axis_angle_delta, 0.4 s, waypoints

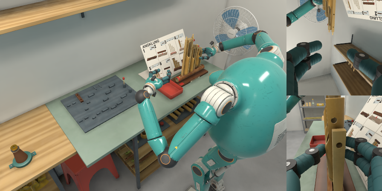R 489 -271 154, 13 99 -4, 99 -12 4, 24, tips 0 -21 145, 12 21 146, -12 21 146. L 374 201 292, 38 -93 -1, 93 38 0, 40, tips 0 29 145, 12 -28 147, -12 -28 147. Base. Camera -304 874 961, 59 -46 -66, -63 -78 -2

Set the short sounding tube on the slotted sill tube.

right position: 0.2 0.1 -1.1; rotation: -0.49 0.87 -0.07 2.4; gripper: 0.9; thumb: 0.0 1.5 -0.6; index: 0.0 -1.2 -0.4; middle: 0.0 -1.3 -0.4
left position: 0.0 0.0 0.0; gripper: 4.1; thumb: 0.0 0.1 0.0; index: 0.0 0.0 0.0; middle: 0.0 0.0 0.0
base: 0.0 -0.1 0.0
